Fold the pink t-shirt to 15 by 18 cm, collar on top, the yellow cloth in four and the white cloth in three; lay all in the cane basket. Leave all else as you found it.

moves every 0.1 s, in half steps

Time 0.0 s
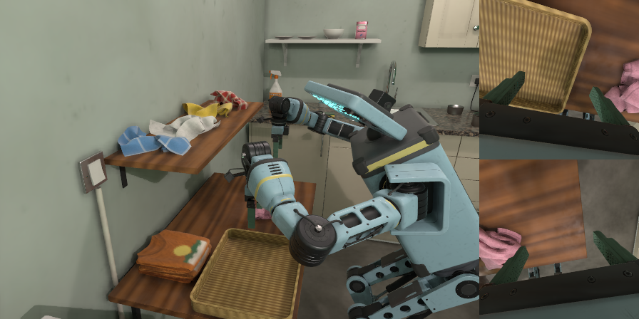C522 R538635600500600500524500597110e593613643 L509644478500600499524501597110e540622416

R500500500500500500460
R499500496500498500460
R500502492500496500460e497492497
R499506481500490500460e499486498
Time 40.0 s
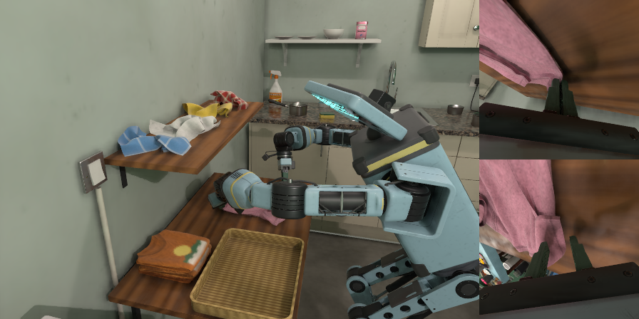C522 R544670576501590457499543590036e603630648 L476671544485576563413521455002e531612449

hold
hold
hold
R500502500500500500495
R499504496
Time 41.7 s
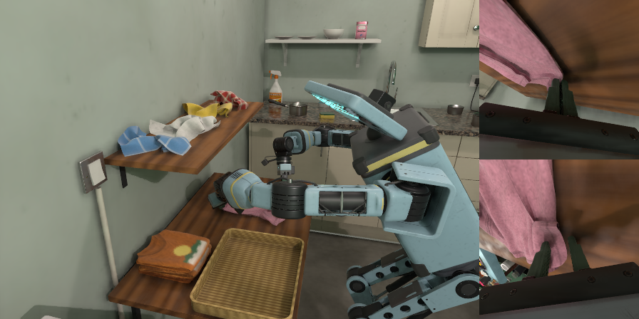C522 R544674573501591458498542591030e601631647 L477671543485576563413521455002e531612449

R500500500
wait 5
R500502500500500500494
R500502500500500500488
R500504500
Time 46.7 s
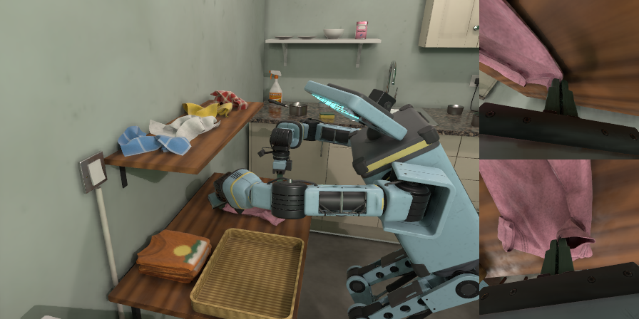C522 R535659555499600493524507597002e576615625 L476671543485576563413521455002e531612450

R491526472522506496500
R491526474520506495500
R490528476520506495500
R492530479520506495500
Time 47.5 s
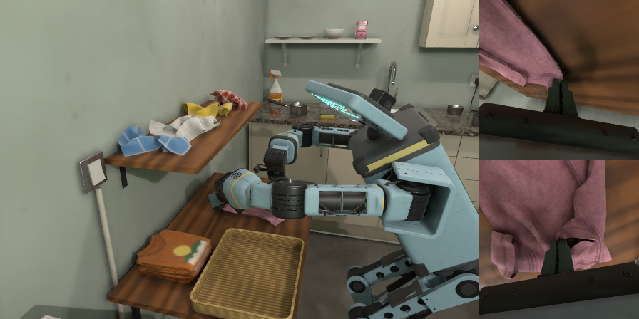C522 R532670546506598519531480593002e566615604 L476671543485576563413521455002e531612450

R499506498502500499500
hold
hold
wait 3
R499500498500500500514
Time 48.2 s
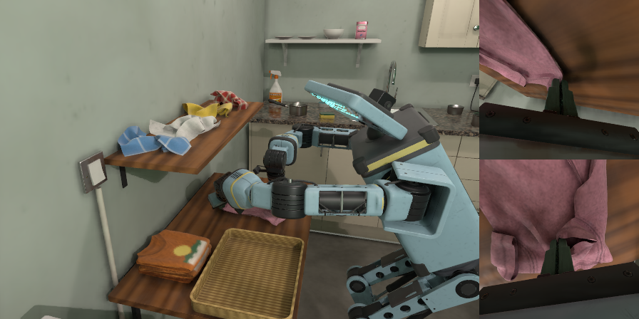C522 R532671546506598520531479593002e565615603 L476671544485576563413521455002e531612450

R499500496500500500512
R498500493
R498502493
R499502496
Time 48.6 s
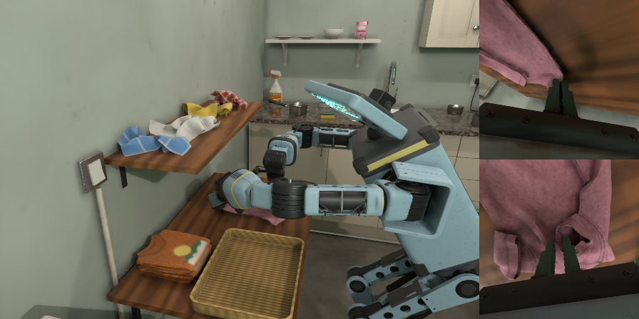C522 R532671545506598520531479593014e565615601 L476671543485576563413521455002e531612450

hold
hold
R499496496
R498492491498502499500
R497488482496504501500
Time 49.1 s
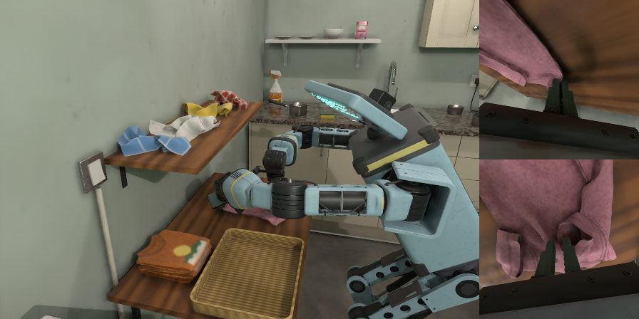C522 R532670543507598519531480593014e565615601 L476671543485576563413521455002e531612450

R496484478493506502520
R494478477488508505500
R494476479481508509500
R494476484476510510500
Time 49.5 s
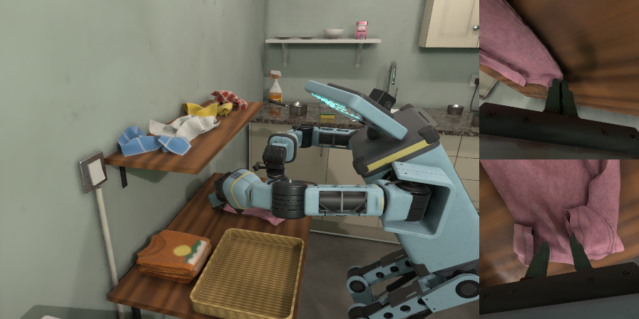C522 R530666539503599510537490592034e565614601 L476671543485576564413521455002e531612450

R496476484474510509500
R496478484474510509500
R496484486476510510500
R494492486476510512500e511508532
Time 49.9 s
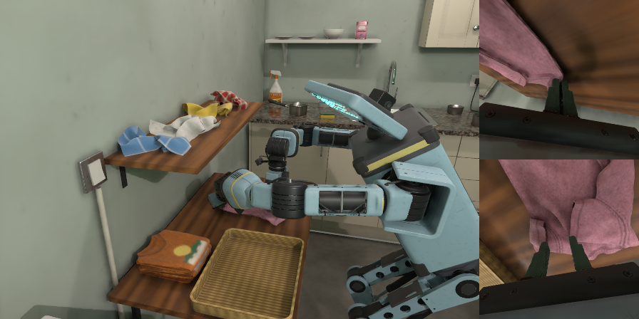C522 R529661535496600491544510589034e567616608 L476671543485576563413521455002e531612450

R494498484476510512500
R495502482478510512500
R495504480477510514500
R495508482475510514500
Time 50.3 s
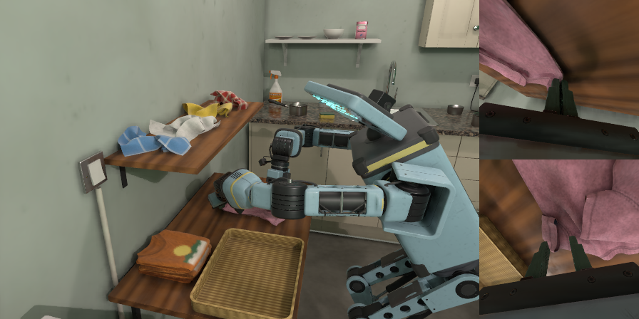C522 R528661531484596475549529582034e570620614 L476671543485576563413521455002e531612449

R495512482475510514500
R494516484480508513500
R496516484483506510500
R497512489488506507500
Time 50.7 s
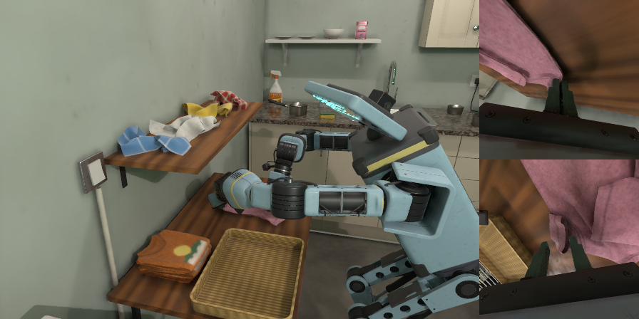C522 R527664528474589462550546573034e573627618 L476671543485576563413521455002e531612449

R498508493493504504500
hold
R501502498499500502500
hold
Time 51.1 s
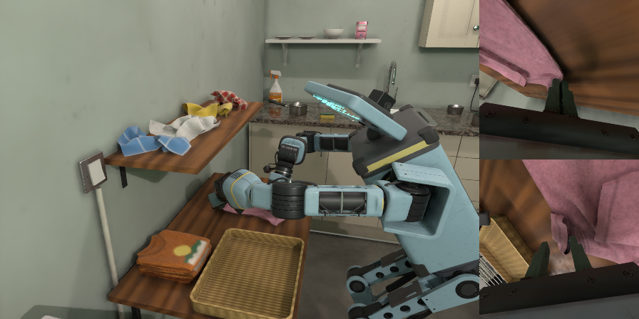C522 R527665527471587459550550571034e573629619 L476671543485576563413521455002e531612449

hold
R498502499503500497500
R497506497509500492500
R495512494516502488500
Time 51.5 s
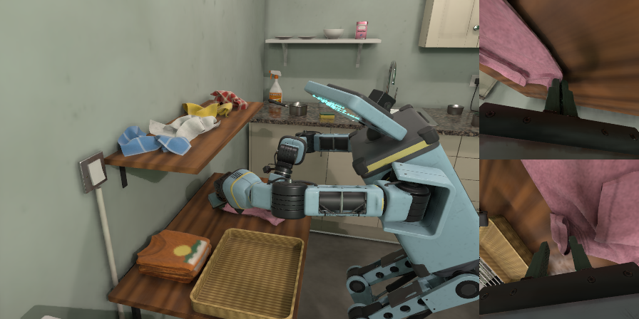C522 R526666527473588462551547572034e572628617 L476671544485576563413521455002e531612449

R496516493521502485500
R497522495523502486500
R501524498521500485500
R502520501516500488500
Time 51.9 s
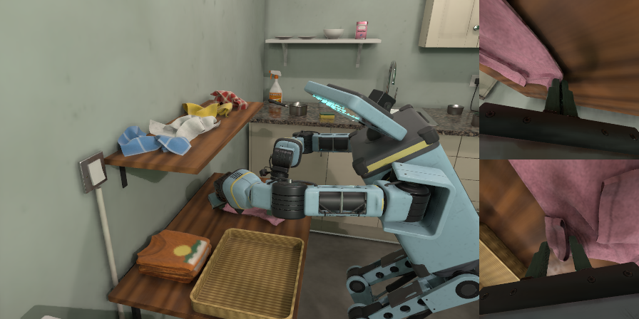C522 R526671526484596476556529577034e567625608 L476671543485576563413521455002e531612449

R501516502510500493500
R501510502
R502504501502500499500
hold
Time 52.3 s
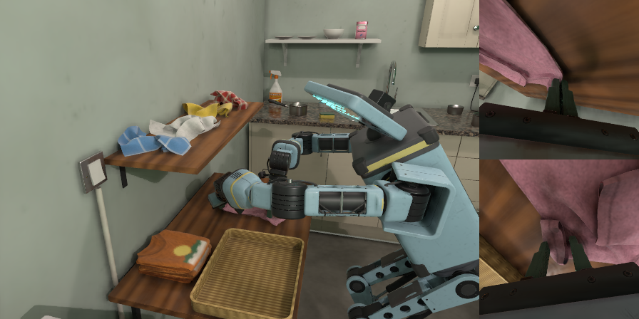C522 R526673526487597481557523579034e567625605 L476671544485576563413521455002e531612449

hold
R500498500500500500494
R501500502e502492507
R503502503500500500490
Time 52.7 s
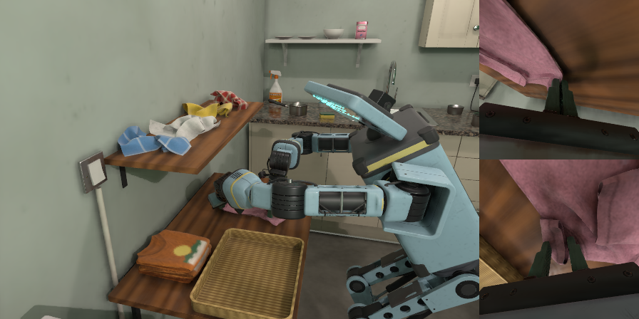C522 R526673526487597482557522579028e566624605 L476671543485576563413521455002e531612449

R503502505
R503502505500500500492
R503502505
R503502505500500500495
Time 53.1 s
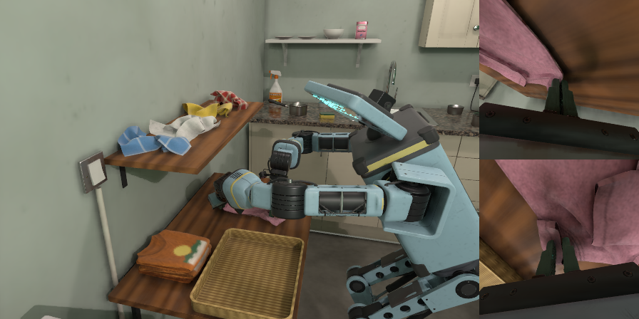C522 R527673527487597482557522579013e567624607 L476671543485576563413521455002e531612449

R505500506
R505500506500500500495
R503502505
R503502505
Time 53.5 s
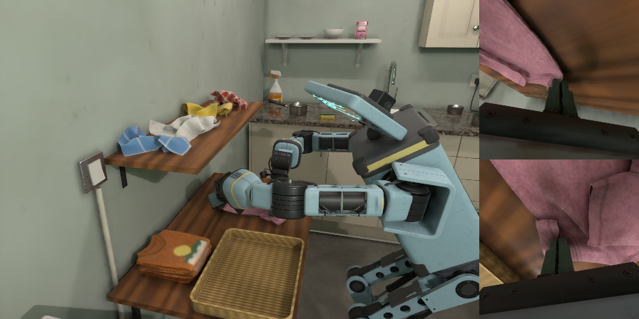C522 R528673528487597482557523579002e567624608 L476671543485576563413521455002e531612449

hold
hold
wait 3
R500496500499500502500 L500498500
R500488500499498502500 L500494500496498499500
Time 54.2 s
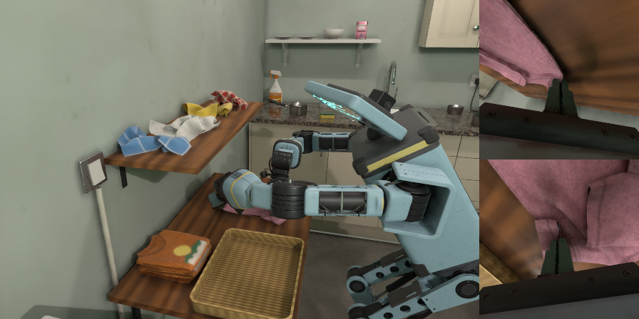C522 R528673528487597482557523579002e568624608 L476671543485576563413521455002e531612449

R499478502499494504500 L500490500494496498500
R499470504498492506500 L499488502492496498500
R499464504498490508500 L501486502488496497500e502456530
R500464506498490508500e502488507 L501486502487494496500e507434542
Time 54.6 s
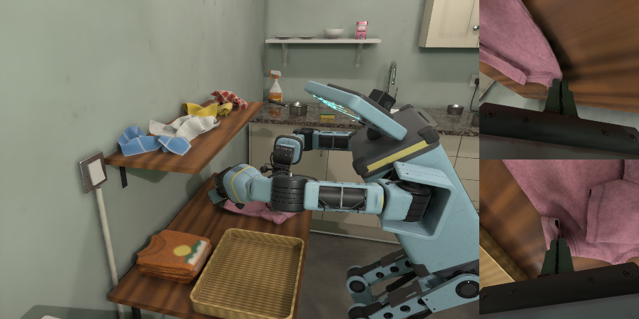C522 R528667529484597480552526582002e568622610 L477669544485580558415520451002e531607453

R500472513498488508500e507486519 L498484506486494498500e512438543
R501478517498488508500 L500488506485496500500e511454541
R502480523497488510500 L502490513485498502500e512462545
R505484533498488508500 L503492518484500504500e513468550
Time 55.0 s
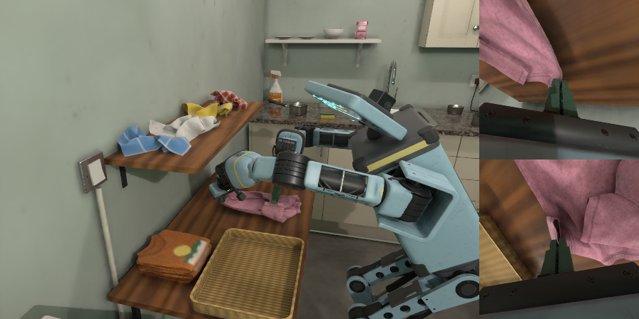C522 R528661532480595477543530585002e570619615 L477666546483585549417515447002e533596463

R505486539498488508500 L504492522484502504500e513474554
R505490541498488508500 L504494522484500504500e513480554
R505496539498488508500 L504498522484500504500e516484553
R506500537496488505500 L503500520486500504500e515488550
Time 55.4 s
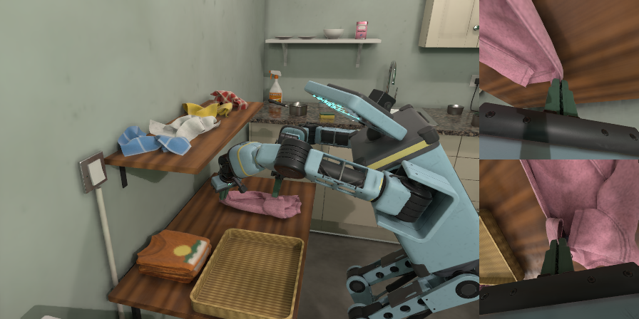C522 R530659541476593473533534588002e576620624 L478665550481590539416506446002e537591474

R505504535499488504500 L505506520487500502500e513498550
R505510533499490504500 L505510518487500502500e514500544
R506516531499490504500 L503514518487500502500e515506542
R506522531499490504500 L503516518489500503500e512510543
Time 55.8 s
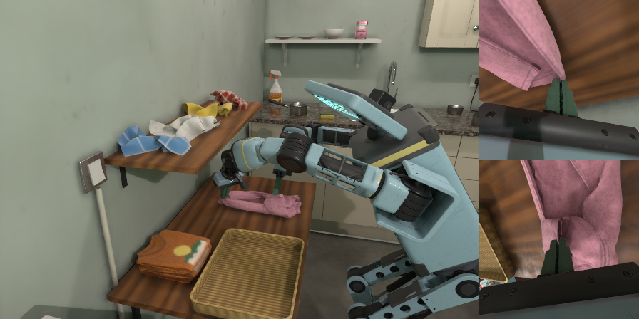C522 R531661548476592470524536590002e581622631 L479667554479593530416499446002e540591484

R504524528499490504500 L505520518489502501500e514514537
R503522524499492504500 L504518514491500502500e509514534
R502518515499494504500 L504514509493500502500e507510525
R502510509499496502500 L500508506
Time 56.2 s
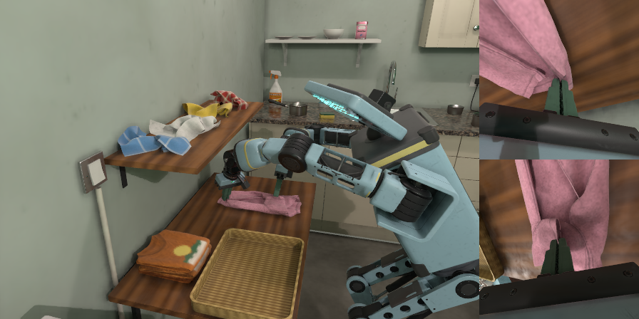C522 R532666554475591468517537591002e586625636 L480670558478595524416494447002e542594491

R501504504
L500502500
hold
hold
R499508502 L499504502
